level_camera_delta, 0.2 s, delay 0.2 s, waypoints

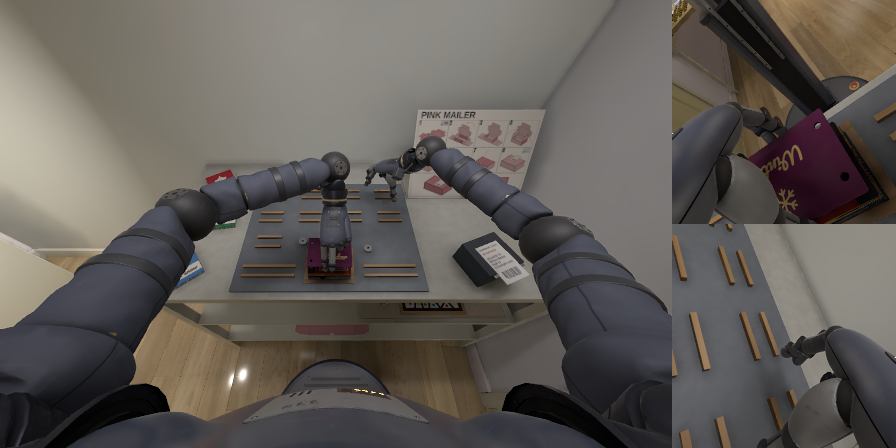R 150 525 554, -1 100 1, -70 -2 71, 96, tips 15 -9 124, 24 102 126, 6 102 125, -10 40 66, -21 39 59. L -18 524 316, 0 100 -1, 0 1 100, 86, tips 15 3 124, 24 -97 125, 6 -98 125, -10 -43 56, -22 -42 51. Base. Head 0 52. Camera 615, 0 79 61, 100 0 0

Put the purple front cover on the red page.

R499500500500500500499t500500500i500500500m500500500r500500500l500500500 L499502499501500500486t500489501i500506501m500505500r501500500l501501501 B500500500 E500499
